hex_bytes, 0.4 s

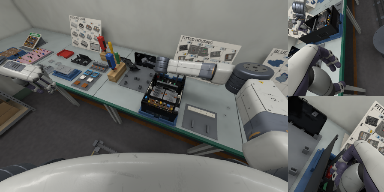R 108 481 539, -4 98 17, 38 -14 91, 0, tips 21 44 80, 18 46 124, 6 44 75, -10 40 67, -22 39 60. L -429 335 268, 0 100 0, -100 0 -8, 30, tips 15 -24 124, 23 -69 125, 7 -69 125, -10 -40 66, -22 -39 60. Base. Head 0 54. Camera 612, 0 81 58, 100 0 0

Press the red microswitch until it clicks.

81381D71E800800800FFF800800800800800800800800800800800800800800800800800800800800800B04800800800800800800800800800800800800800800800800800800800800
